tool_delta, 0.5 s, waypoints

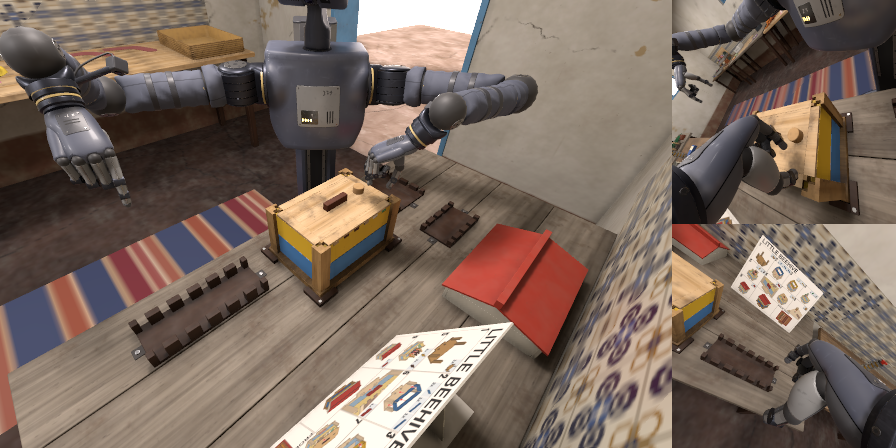R -380 338 453, 0 100 1, 65 1 -76, 54, tips 15 0 125, 15 94 125, 6 43 74, -10 40 66, -22 39 60. L 126 433 635, -6 100 -8, 98 4 -18, 20, tips 15 -23 124, 15 -71 125, 6 -44 75, -10 -40 66, -21 -39 59. Base. Camera 635, 3 67 74, 100 -4 0

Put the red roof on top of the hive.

R500500500500500500499t500500500i500500500m500500500r500500499l501500499 L477586498494500432500t500500500i499500500m500500500r500500500l500500500 B500500500
